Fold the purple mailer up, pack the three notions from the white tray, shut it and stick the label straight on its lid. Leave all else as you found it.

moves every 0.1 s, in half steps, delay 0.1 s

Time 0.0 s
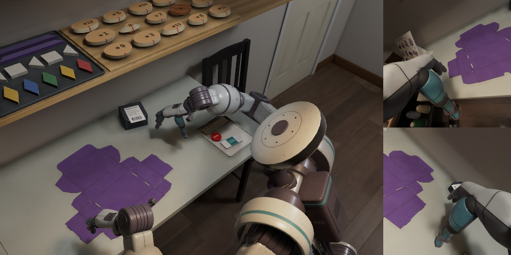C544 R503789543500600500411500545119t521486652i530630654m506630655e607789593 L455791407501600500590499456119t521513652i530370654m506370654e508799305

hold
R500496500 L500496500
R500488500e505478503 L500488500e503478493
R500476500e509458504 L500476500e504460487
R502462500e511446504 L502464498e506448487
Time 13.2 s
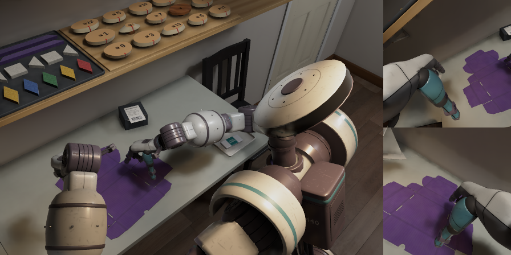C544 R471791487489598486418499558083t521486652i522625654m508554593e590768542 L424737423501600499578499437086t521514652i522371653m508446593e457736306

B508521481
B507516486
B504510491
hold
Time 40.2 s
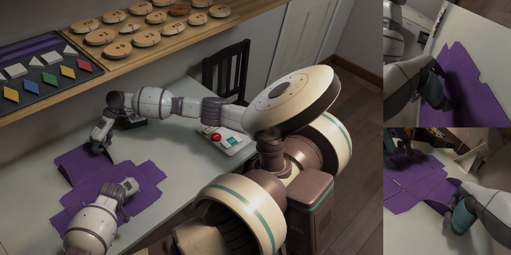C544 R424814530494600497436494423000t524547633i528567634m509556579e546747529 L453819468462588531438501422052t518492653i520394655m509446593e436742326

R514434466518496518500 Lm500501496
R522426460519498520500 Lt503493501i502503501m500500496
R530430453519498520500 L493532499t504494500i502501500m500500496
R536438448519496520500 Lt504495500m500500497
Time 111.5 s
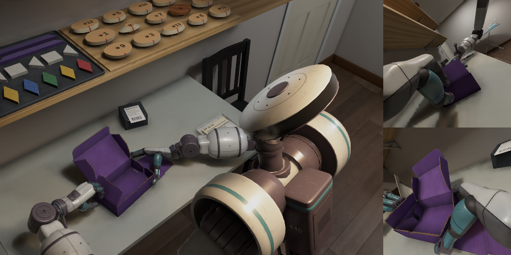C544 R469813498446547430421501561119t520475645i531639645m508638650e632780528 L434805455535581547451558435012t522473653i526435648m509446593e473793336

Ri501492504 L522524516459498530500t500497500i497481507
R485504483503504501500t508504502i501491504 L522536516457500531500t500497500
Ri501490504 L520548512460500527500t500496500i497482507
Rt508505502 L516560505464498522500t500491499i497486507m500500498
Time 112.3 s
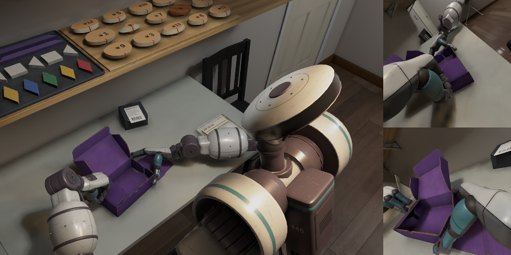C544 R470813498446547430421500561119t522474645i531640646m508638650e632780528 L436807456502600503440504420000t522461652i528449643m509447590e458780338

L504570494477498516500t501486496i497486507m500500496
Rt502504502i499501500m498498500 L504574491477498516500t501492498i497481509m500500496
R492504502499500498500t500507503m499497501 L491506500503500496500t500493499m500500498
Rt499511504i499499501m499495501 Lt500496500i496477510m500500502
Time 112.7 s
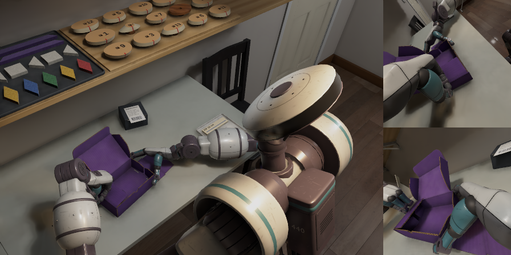C544 R470813498446547430421500561119t522475645i531640645m507638651e632781527 L436807456491599490441487420000t521462653i528450643m509446585e454778342

R488500499502502499500t498512504i499495502m500494501 Lt500500501i496476509m500500507
Rt498510503m500493501 Lt500504501i497479507m500499508
Li496477507
Rt500509503i501495502 Li496474508
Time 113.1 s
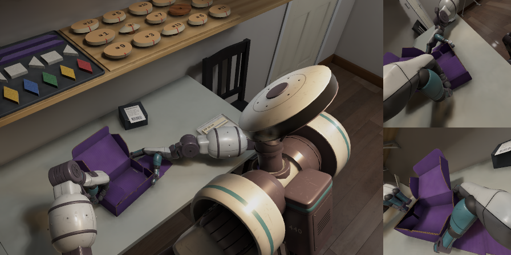C544 R469814498447547429421501561119t521477646i529643644m506639651e632779529 L434806455496600495440494420000t521460653i527441649m509446590e454778340

L497510499508498494500t500495500i497482507
L487496488526498480500t501493500i498486506
Rt500510504i501494503 L484486486541498470500t501491498i498491503
L488488490547498465500t502484495i501505498m500500496
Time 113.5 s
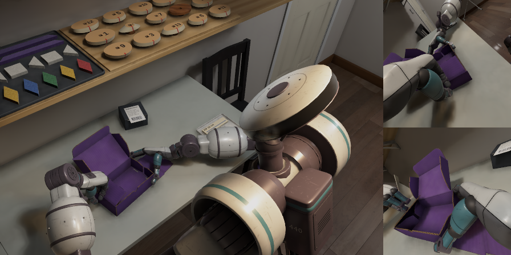C544 R469814499446547430421501561119t521477646i529642644m506639650e632780528 L433805455502600503440504420000t521458653i526435652m509446593e456779337

L496496497551500463500
L500506500551500463500t500496499i500501500m500500499
Rt498509503i501495502 L500510500548498462500t499507501i498492502m500500503
Rt498508503 L500514500546498463500t499512502i498489502
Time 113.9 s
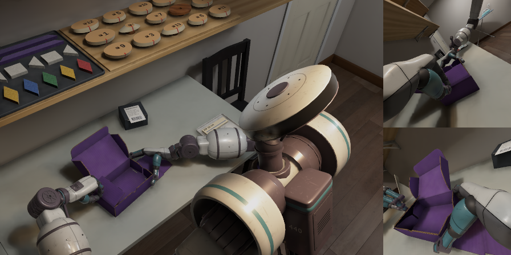C544 R468814498446547430421501561119t522476646i530642645m506638650e632781527 L433802455527589538446546430000t522450651i525434652m509445589e467787334

Ri501496502 L500514500542500468500t500509502i499491502
Rt498507502m500494501 L502514499532500475500t500508501i499493501m500500501
L503510501521500483500t500503500i499497500
L502508504511498490500t500506500i499495500
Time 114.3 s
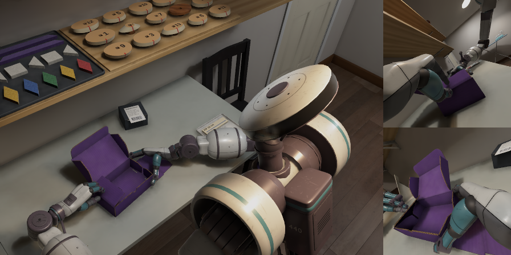C544 R468814498446547430421501561119t521476646i530642645m506638650e632781527 L434803456545565561460576448006t521461653i524423655m509445593e477797341

L504504503504500496500t501502500i500498500
Ri500495502 L504504503t500505500i499496500
Rm500493501 L504502504
Ri500494502 L504502504497500499500t501508500i499494500
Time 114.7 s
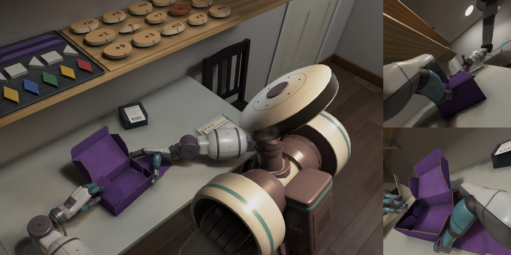C544 R469814498446547430421501561119t521477646i530643644m506639650e632781527 L434803457547560565464580453013t521465653i523419655m509445593e479799343

Rt499507503 L504500504496500502500t501504500i500497500
Rt498508503i501494503 L504500504495500503500t501507500i499495500
Rt498509503m500492502 L504500504495498503500t501504500i500498500
L504500504496498502500t501507500i499495500
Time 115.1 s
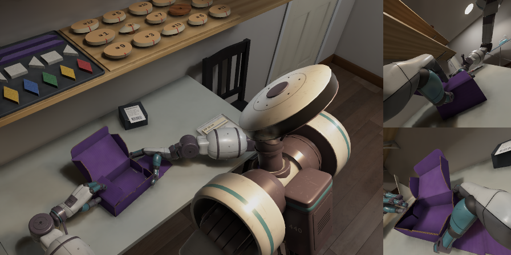C544 R469814498446547430421501561119t521476646i530641645m506638650e632781527 L435803458547562563463579451022t521472653i523414655m509445593e479798342

Rm500493502 L503498505497500504500t501504500i500497500
Rt498508502i501495502m500493501 L504498507494500505500t500506500i499494500
Rt498507502i501496502 L504500507492500506500t500503501i500497500
Rt498506502 L504504504490500507500t499506500i499495500
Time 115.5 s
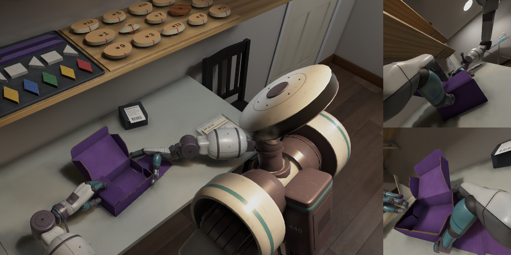C544 R469814498446547430421501561119t522477646i530642645m506638651e632781527 L436802459545565561461576448031t522478653i522409655m509445593e478798342

Ri500495502 L504508504490500507500t500503500
L504510504488500508500t500503500i500496500
L502512504488500508500t500497500i500500499
L501512502488500508500t500497500i500502500
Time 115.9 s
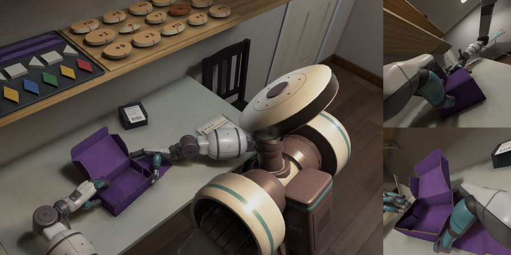C544 R469814498446547430421501561119t522477646i530642645m506638650e632781527 L437804460541572556457569442038t522483653i521404655m509445593e476796340

L500512500490500507500t500490499i501509499m500500498
Lt500493500i501507500m500500496
hold
Ri501494502 Lt500495500i500504500m500500497
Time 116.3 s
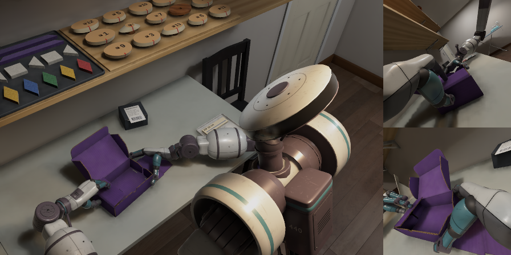C544 R469814498446547430421501561119t522477646i530642645m506638650e632781527 L437806460537578551454563438030t522477653i522409654m509445591e475795339

L501500502i500505499m500500497
L500502500t500494499m500500497
Rt497508503i501495503m500492502 L496502496498502501500t501494499i501505499m500500496
Rt497509503i501494503 L493500495496504502500i500504500m500500498
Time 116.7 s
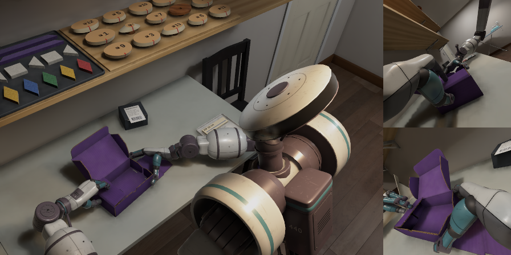C544 R469814498446547430421501561119t522477646i530641645m506638650e632781527 L437806460537577551454563438027t521476653i522412654m509445587e475795339

L497498499496502504500
Rt497508502i501494502 L501500502494500505500t500497500i500504500m500500502
Rt497507502i501495502m500493501 L504500503492500506500t500497500i500504500m500500503
Rt497506502i501496502 L504500504486500512500t500497500i500505500
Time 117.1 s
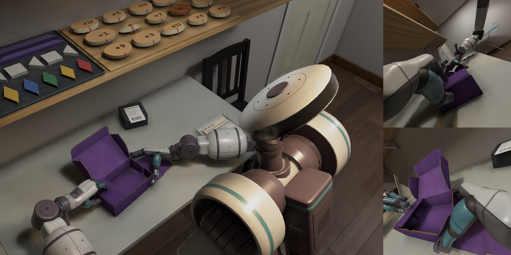C544 R469814498446547430421501562119t522477646i530641645m506638651e632781527 L436806459536580548451560437022t522471653i522413654m509445585e473793339

L505502506474500520500t500496500
Ri500495503 L508508507464500527500t500495499i500505499m500500501
L509514509460498531500i501505499
Rt498505502 L508520507461498529500
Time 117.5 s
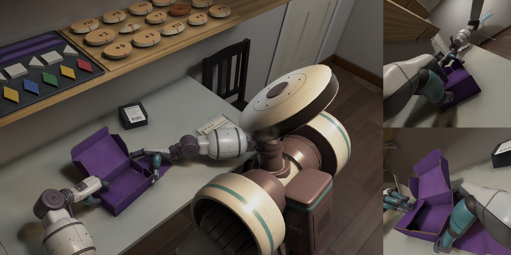C544 R469814498446547430421501561119t521477646i531642645m506638651e632781527 L436807460525591533444541428018t522469653i523416655m509445588e467788337

Ri501494502m500494501 L506524504464500527500t501498500
Rt498505501i501495502 L504526500470500524500t501498500
L502524499474500520500
Rt497506502i500495502m499494501 L500520496477500516500t500498500i500503500
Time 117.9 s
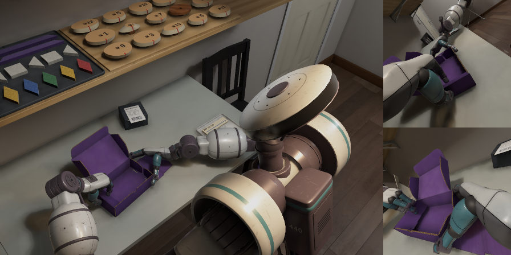C544 R469814498446547430421501561119t522476645i531642644m506638651e632781527 L437811460505600508439510421015t522467652i523418654m509446588e459782339

Rt497507502i500493503m499493501 L497516495479500515500
Rt497508503i500492504m499492502 L500514496481500516500i500504500
L500516496481500516500t499498500i500504499
L497516495482498513500i501504499
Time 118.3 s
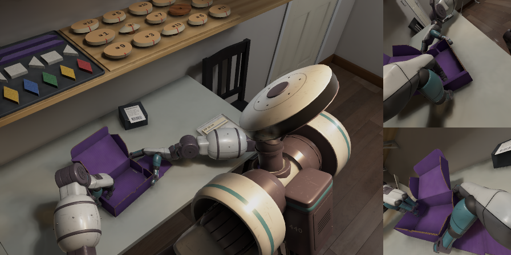C544 R469814498446547430421501561119t522477645i530642645m506638651e632781527 L437814458493600493439490421012t522465652i523419654m509445587e456779342

Rt497508503i501493503m500493501 L497514495485498510500t500498500i501504499
Rt497506502i501494502m500494501 L497514495488500506500
Ri500495502m500495501 L495512494493500504500t500499500i500503500
Rt497505502i500496502 L495510494496500502500t500499500
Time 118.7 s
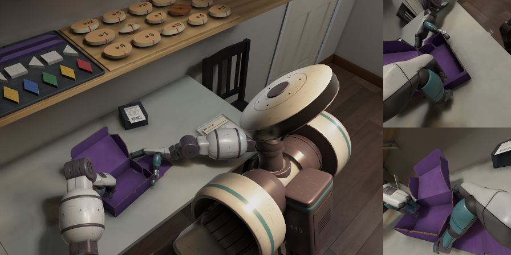C544 R469814498446547430421501561119t522476645i531642645m506638651e632781527 L436815458485597482441477423009t522463652i524422654m509445585e453778345

L495510494t500499500i500503500
Ri500496502 L496510496499500498500t500498500
Rt498505501i500496501 L496508496i500503500
Rt498504501i500497501m499496500 Lt500498500
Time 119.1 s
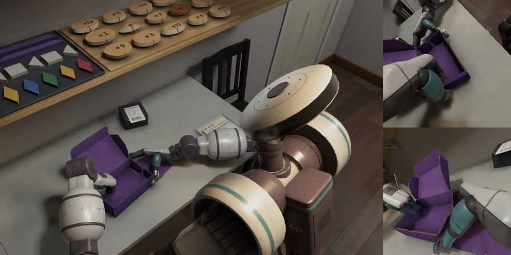C544 R468814498446547430421501561119t522475645i531642645m507638651e632781527 L436815457483597480441474423007t522462652i524423654m509445585e453778346

Ri500498501 Lt500498500i501504500
Rt497505502i500497502m499495501 Lt500498500i501504499
Rt497507502i499494502m500493501 Lt500498500i501504499
R502500504i499493503 Lt500497500i501505499
Ri500495502m500494501 Lt500496499i501506499
Rt497507502i500495502m500493501 Lt500495499i501507498m500501501
Lt500494499i501509498m500501500
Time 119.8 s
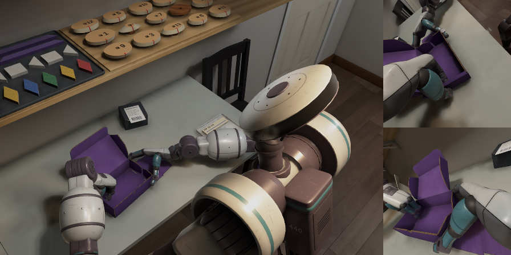C544 R468814498446547430421501561119t523477646i531642645m506638651e632781527 L436816457484597480441474423003t522458652i524425654m509445587e453778346

Lt500493498i501509497
Lt500492498i501510497
Lt500491497i501511497m500500499
Lt501490497i502511497
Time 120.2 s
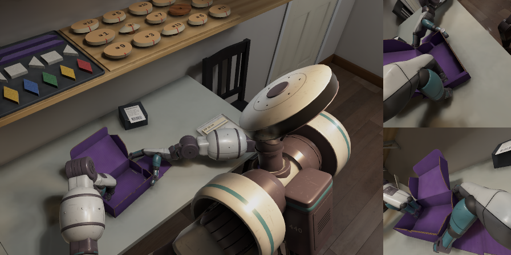C544 R468814497446547430421501561119t523477646i531641645m507638651e632781527 L436816457484597480441474423002t522458652i524426654m509445587e453778346

Lt501489497i502512497
Lt501488497i502512496m500501499
Lt501487496i502513496
Lt501486495i502514495
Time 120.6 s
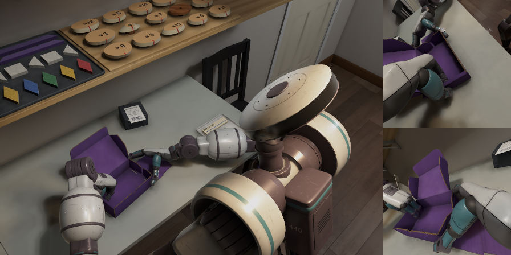C544 R468814497446547430421501561119t523477646i531641645m507638651e632781527 L436816457483597480441474423000t522457652i524428654m509444586e453778346

Lt501485495i502514495m500501499
Lt501484495m500501498
Rt496506502 Lt501483495i502514495
Lt502482494
Lt502481493i503515494
Lt502480493i503516494
Li503517493m500501498
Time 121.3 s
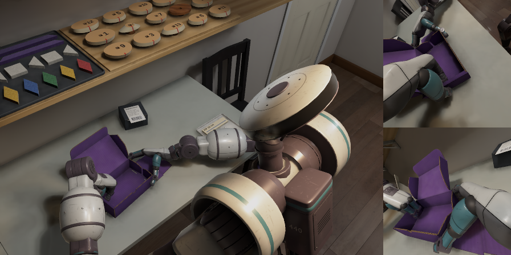C544 R468814497446547430421501561119t522476646i531641645m507638651e632781527 L436816457483596479441473424000t522456652i525431654m509443585e453777346

Rt498504501i500497501m500496501 L496504497t502479493i503518493
R502502508t499501500i500499500m500499500 L496510497m500500497
R503502510t500499500i500501500m500501500 L496514497t502483494i503514494m500500497
Rt499499499i500501499m500500499 Lt501486496i501511496m500500497
R505498509i500501500 L498514496t501488496i501509497m500501497
R513488521t499500499i500500499m500500499 L498512496t501489497i501507498
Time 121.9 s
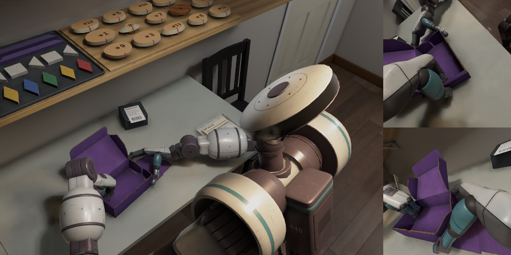C544 R469814499446547430421500561119t522475645i531642644m507640650e632781527 L436816457484597480441474423000t522456652i525432653m509442582e453778346

R524476535t500497498i500503497m500503498 Lt501490497i501506499m500501498
R533464544504498498500t504495497i500504496m500505496 Li501505499m500501498
R536460540507496496500t499499500i499498503m499503498 Lt501490497m500501498
R528462529512496494500t499501501i499495505m499500499 Lt501491497i501505498
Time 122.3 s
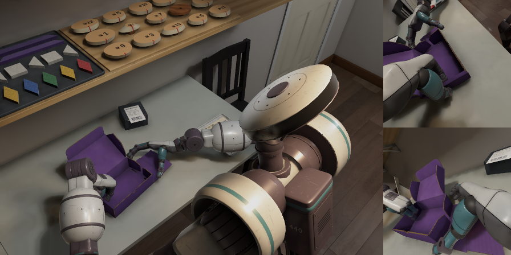C544 R475808506447549431421500561119t524472643i531646641m507644647e637774532 L436817457484597480441474423000t522457652i525431654m509443580e453778345

R518468513515496490500i499504499m499496503
R513468507516496487500t499505503i500503498m500495503
R512468505516494487500t500507505i500500501m500495504 Li500504499
R511468504516494487500t500509505i500492505m500494503
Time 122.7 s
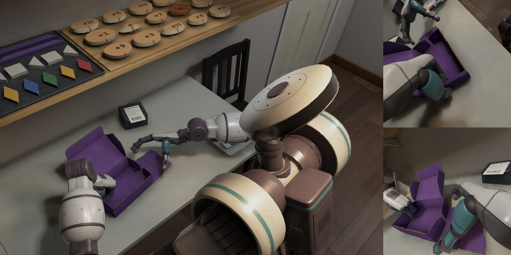C544 R479802509452559435419499559119t521475645i530647642m506640649e640767537 L436817457484597480441474423000t522457652i525431653m509443579e453778345

R508472498518496487500t500508505i500490507m500495503
R503472492519498488500i500489507m500494503
R498476487518498487500t500505503i500489507m500494503e479488513
R494480483516502487500t500507502i500489505m500495502e471494510
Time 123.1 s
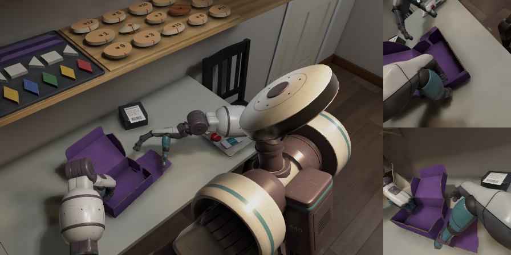C544 R481796508460571442418499557119t521484651i530635651m506633653e639764539 L436817457484597480441474423000t522457652i525430654m509443579e453778345

R488480481516504487500t500508502i500489503m500494501e466504504
R485484474518506487500t500509501i500490501m500492500e457514499
R480482474518506487500i500491500m500490500
R480488470518506487500t500505500i500496500m500490500
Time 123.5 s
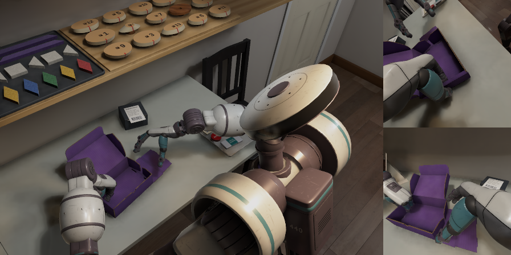C544 R479793505465581453420500559107t522494653i530620655m506624654e632764540 L436817457484597480441474423000t522457652i525430654m509443578e453777345

R479490472516506487500t500505500i500495500m500495500
R478492471516506487500t500506500i500495500m500495500
R478496473518504487500t500507500i500494500m500494500
R475500472518502487500t500509500i500495500m500491500
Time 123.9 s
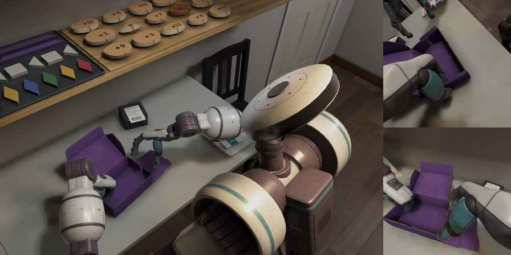C544 R475791499471589464422500563093t522501653i530614655m506616654e620767540 L436817457484597480441474423000t522457652i525430654m509443578e453777345

R475504472516502487500i500494500m500489500
R475508472516502487500t500508500i500492500m500489500
R474514475516500487500i500490500m500495500
R475516477514500488500t500507500i500489500m500495500
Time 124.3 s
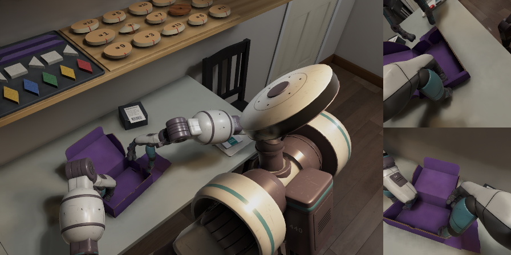C544 R471792494479595476423500564074t522510653i530605655m506603654e606770538 L436817457484597480441474423000t522457652i525430654m509443578e453777345

R476518479514500488500t500504500i500495500m500495500e440500492
R476518479514500488500t500504500i500496500
R474518480514500488500t500504500m500496500
R473518478514500488500t500504500
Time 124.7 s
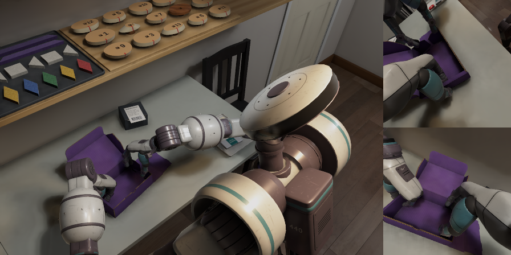C544 R466796490487598485423500564062t522515653i530597655m506598654e593770536 L436817457484597480441474423000t522457652i525430654m509443578e453778345

R480524479512500489500t500501500m500499500
R494536483t500504500i500497500m500498500
R509546487t500501500i500499500m499500500
R518540487t500501500i500501500m500501500e520514495
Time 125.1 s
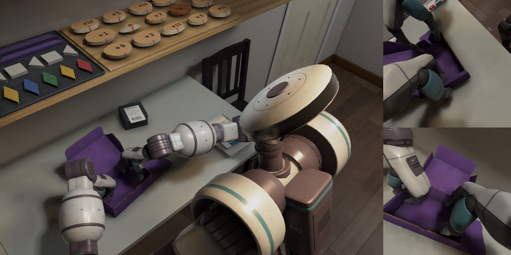C544 R463803486493599492423500564056t522519653i530595655m506595654e584772532 L436817457484597480441474423000t522457652i525430654m509443578e453778345

R519526484i500501500m500501500
R511516490t499500500 Lt502491498i500503499
R499516498t499499500
R482524513 Lt502489497
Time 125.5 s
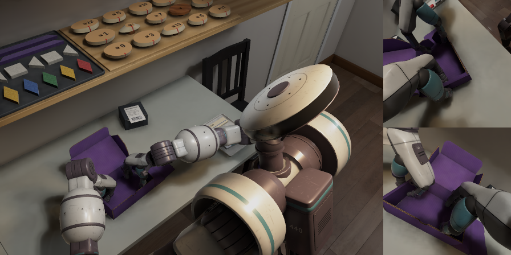C544 R466808484493599492423500564055t522521653i530596655m506596654e587775531 L436817457483596480441473424001t522458653i525432654m509443578e453778345

R471538523 Lt502488497i500502499
R471540523
R479536517 Lt502489497
R489534510e504504498
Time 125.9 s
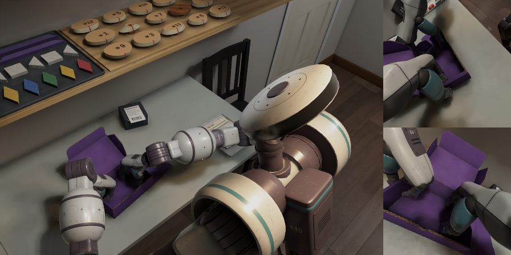C544 R461815488493599492423500564055t521520653i530596655m506596654e586776530 L436817456483596480441474423000t523457652i525431654m509443578e453778345

R497530504
hold
hold
L497498499509500491500t502491497
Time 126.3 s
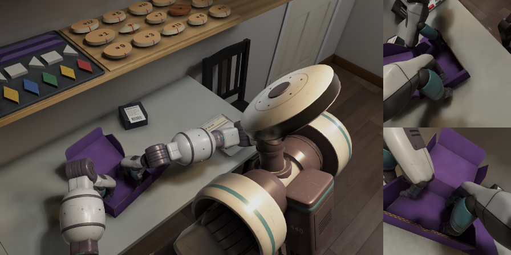C544 R460816489492599493423499564055t521520653i530596655m506596654e586776529 L436817456483596480441474423000t523457652i525430654m509443578e453777345

L496490496518500487500t501496499i500501500
Rm499501502 L495482494524500481500t500499500i500499500m500501500
Rm499502502 L492476493528500479500t500499500m500501500
L493478495529500477500t500501500
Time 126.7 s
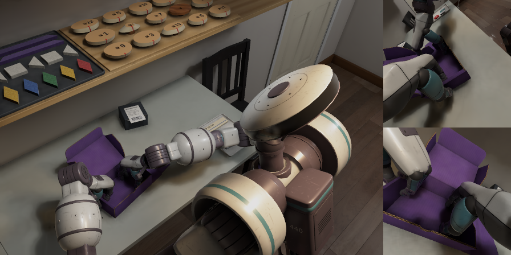C544 R460816489492599493423498564055t521520653i530596655m506595654e586776529 L436814456492599491439488421002t523458653i524428654m509444579e455778341

Rt501500501 L494484496527500478500t499496499i500503499m500502514
R503524501 L492492497527500478500t501483495i503516495m500502511
Rm500503502 L491498496526500480500t502471489i505528488m500501505
L494498496516500487500t503468487i506530486m500500496
